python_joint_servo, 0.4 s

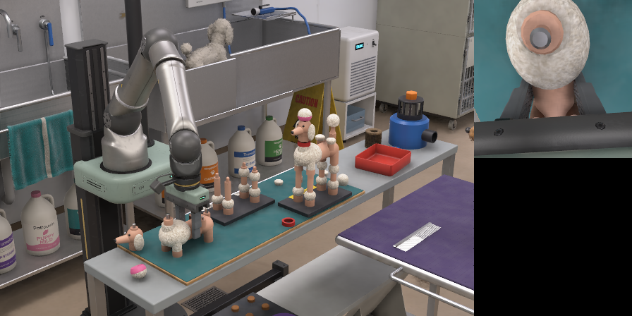R joints 8 39 -20 88 15 56 58, 577 -213 50, 0 0 -100, -100 1 0, 44. Torso joints 484. Base. Camera 1759 -1241 867, -65 66 -37, 72 70 -1
arm.servo_j([0.146, 0.683, -0.341, 1.531, 0.261, 0.970, 1.015])
arm.gripper.move(0.044)
torso.move(0.484)
base.move(0.000, 0.000, 0.000)

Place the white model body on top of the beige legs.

arm.servo_j([0.136, 0.631, -0.356, 1.500, 0.241, 1.051, 1.030])
arm.gripper.move(0.032)
